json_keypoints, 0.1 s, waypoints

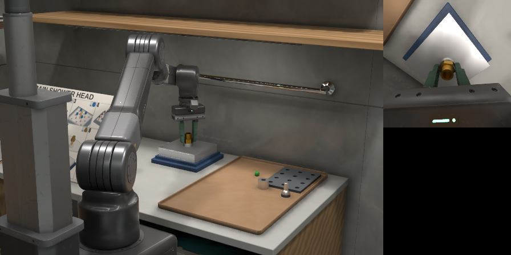R 746 226 83, 0 0 -100, -79 62 0, 34. Base. Camera -892 -849 677, 81 52 -27, 55 -84 1
{"arm": {"points": [746.4, 227.0, 202.8, 767.4, 209.8, 82.9, 725.2, 243.0, 82.8]}, "base": [0.0, 0.0, 0.000]}

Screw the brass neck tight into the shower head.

{"arm": {"points": [746.0, 227.1, 202.2, 771.0, 206.8, 82.4, 721.8, 246.2, 82.1]}, "base": [0.1, 0.0, 0.001]}
